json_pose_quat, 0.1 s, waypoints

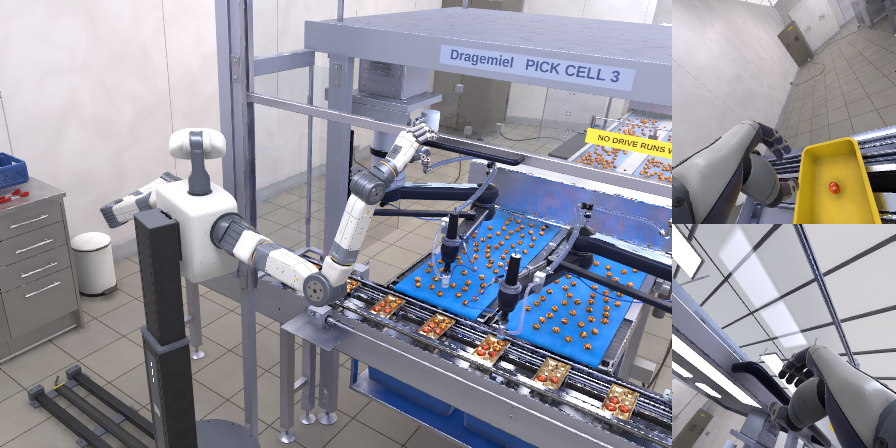R 430 -627 781, 99 -12 -8, 9 2 100, 35, tips 15 22 124, 21 72 125, 4 72 125, -12 73 122, -27 74 109. L 343 733 158, 24 20 -95, -72 -61 -31, 36, tips 15 -21 124, 24 -72 125, 6 -73 126, -10 -40 66, -22 -39 60. Base. Camera -729 -1671 1242, 57 70 -42, 79 -62 4
{"right": {"position": [0.430, -0.627, 0.781], "rotation": [0.513, 0.542, 0.498, 0.441], "gripper": 0.035, "thumb": [0.015, 0.022, 0.124], "index": [0.021, 0.072, 0.125], "middle": [0.004, 0.072, 0.125], "ring": [-0.012, 0.073, 0.122], "little": [-0.027, 0.074, 0.109]}, "left": {"position": [0.343, 0.733, 0.158], "rotation": [0.144, -0.896, 0.415, -0.065], "gripper": 0.036, "thumb": [0.015, -0.021, 0.124], "index": [0.024, -0.072, 0.125], "middle": [0.006, -0.073, 0.126], "ring": [-0.010, -0.040, 0.066], "little": [-0.022, -0.039, 0.060]}, "base": [0.000, 0.000, 0.000]}

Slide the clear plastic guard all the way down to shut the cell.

{"right": {"position": [0.445, -0.629, 0.781], "rotation": [0.523, 0.537, 0.495, 0.439], "gripper": 0.028, "thumb": [0.015, 0.025, 0.124], "index": [0.021, 0.067, 0.125], "middle": [0.004, 0.068, 0.125], "ring": [-0.012, 0.068, 0.122], "little": [-0.027, 0.069, 0.109]}, "left": {"position": [0.342, 0.733, 0.158], "index": [0.024, -0.073, 0.125], "middle": [0.007, -0.073, 0.126], "ring": [-0.010, -0.041, 0.065], "little": [-0.021, -0.039, 0.058]}, "base": [0.000, 0.000, -0.001]}
